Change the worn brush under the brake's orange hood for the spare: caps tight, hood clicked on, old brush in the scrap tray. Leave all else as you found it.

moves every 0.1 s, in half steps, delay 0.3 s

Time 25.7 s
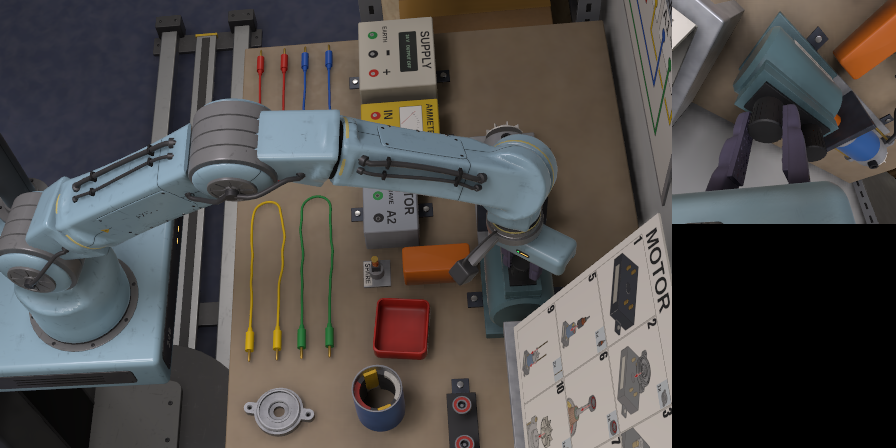C558 R528831434500600501412500548027e449759435

R500502491498438501500
R500502496498476501500
hold
hold
R500502500500502500510
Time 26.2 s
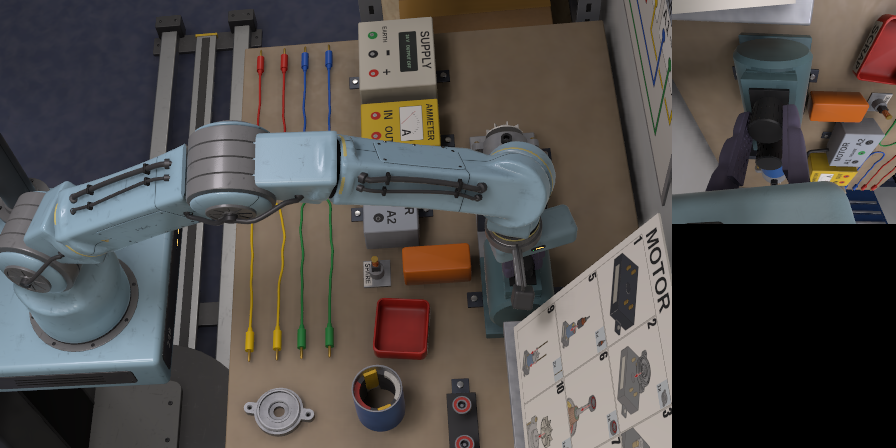C558 R528831432500600500404500472027e449759428

R500502500500502500507
hold
R500500500
R500500500498504501500
R497500504500538500500
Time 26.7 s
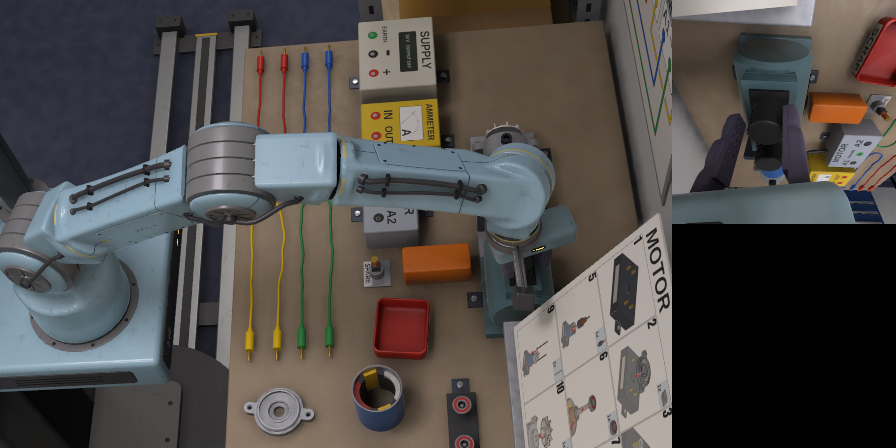C558 R528832432500600501404500472035e449760428

R496500511499578498500
R497498512499598498500
R502498514502602499500
R506500513502604499500
R509502514500606500500
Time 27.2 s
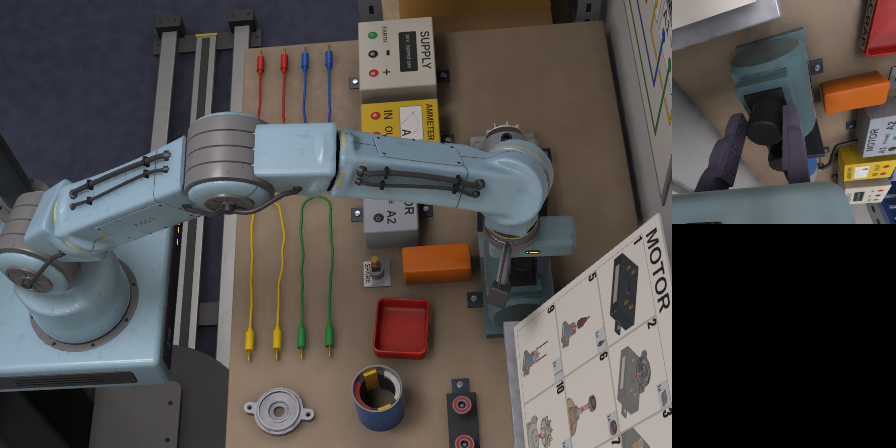C558 R527832433500600500401500511034e448759430

R512500512500608500500
R514500507500608500500
R515500504500610500500
R516500501499610498500
R515500500499610498500
